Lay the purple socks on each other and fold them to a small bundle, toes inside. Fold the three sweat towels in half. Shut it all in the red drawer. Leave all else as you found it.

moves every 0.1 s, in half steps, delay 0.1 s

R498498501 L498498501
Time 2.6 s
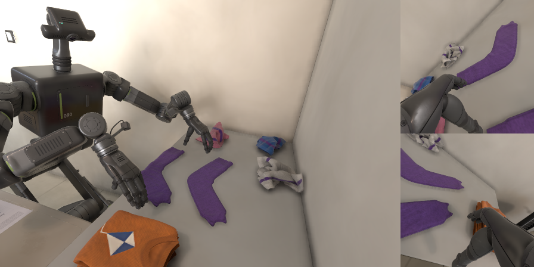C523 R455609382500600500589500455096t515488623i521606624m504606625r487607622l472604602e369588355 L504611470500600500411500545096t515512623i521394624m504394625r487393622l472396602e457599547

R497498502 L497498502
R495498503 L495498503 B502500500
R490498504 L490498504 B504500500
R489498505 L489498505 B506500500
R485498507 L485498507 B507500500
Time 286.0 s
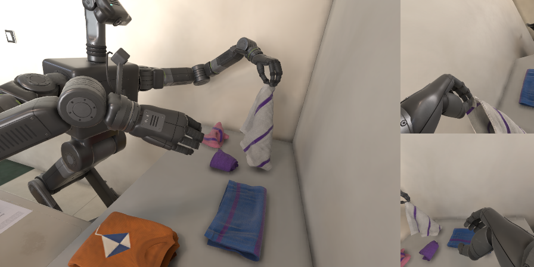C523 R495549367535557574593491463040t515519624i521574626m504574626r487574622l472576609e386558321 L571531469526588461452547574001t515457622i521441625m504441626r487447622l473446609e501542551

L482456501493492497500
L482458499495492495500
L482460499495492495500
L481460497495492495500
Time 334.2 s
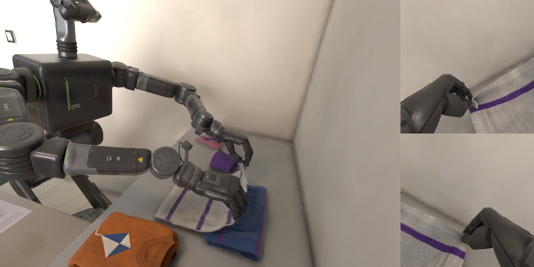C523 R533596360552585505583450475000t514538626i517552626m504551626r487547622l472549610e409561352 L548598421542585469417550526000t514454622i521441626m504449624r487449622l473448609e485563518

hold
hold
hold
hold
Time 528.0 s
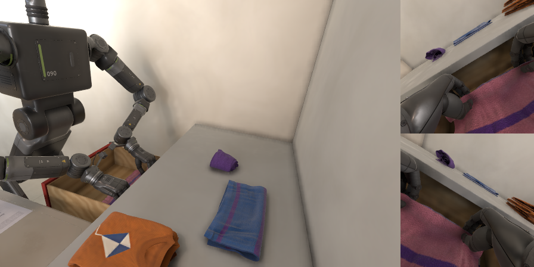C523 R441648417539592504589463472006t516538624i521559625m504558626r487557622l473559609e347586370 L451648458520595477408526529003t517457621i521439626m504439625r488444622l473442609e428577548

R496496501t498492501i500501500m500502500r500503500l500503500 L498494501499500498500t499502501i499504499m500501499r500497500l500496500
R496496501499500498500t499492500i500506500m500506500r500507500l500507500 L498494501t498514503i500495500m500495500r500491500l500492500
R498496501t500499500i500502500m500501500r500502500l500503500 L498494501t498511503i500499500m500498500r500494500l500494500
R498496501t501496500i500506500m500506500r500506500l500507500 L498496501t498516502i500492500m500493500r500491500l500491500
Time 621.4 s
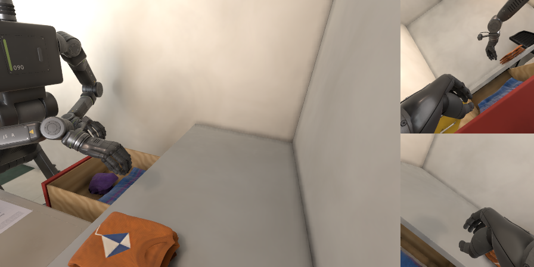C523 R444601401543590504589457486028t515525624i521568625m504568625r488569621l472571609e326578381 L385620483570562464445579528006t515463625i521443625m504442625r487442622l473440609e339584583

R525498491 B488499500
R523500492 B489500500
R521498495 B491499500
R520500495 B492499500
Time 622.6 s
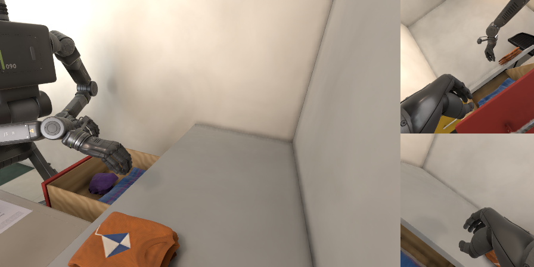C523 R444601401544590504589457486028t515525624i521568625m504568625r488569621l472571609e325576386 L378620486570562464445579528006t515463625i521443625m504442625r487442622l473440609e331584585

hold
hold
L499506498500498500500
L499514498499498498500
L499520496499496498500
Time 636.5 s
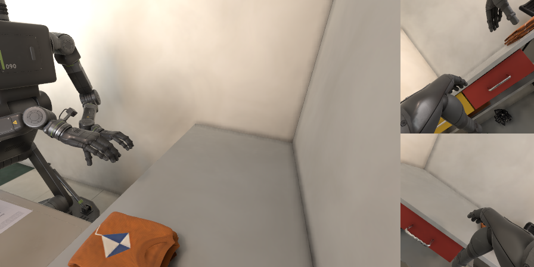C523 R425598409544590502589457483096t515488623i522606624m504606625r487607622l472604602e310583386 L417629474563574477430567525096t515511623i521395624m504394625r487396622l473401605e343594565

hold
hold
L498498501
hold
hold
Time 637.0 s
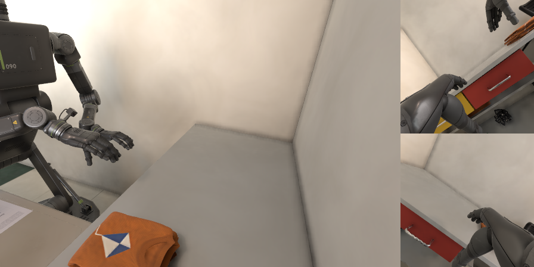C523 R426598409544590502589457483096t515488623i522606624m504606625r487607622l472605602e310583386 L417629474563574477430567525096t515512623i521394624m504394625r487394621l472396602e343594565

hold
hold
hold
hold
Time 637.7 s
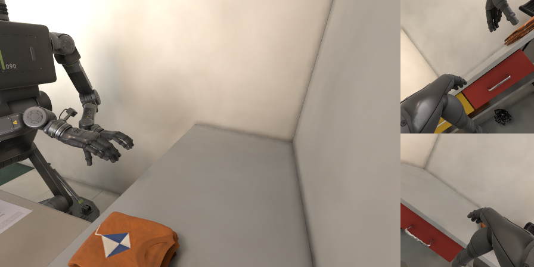C523 R426598409544590502589457483096t515488623i522606624m504606625r487607622l472605602e310583386 L417629474563574477430567525096t515512623i521394624m504394625r487394621l472396602e343594565

hold
hold
hold
hold
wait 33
done
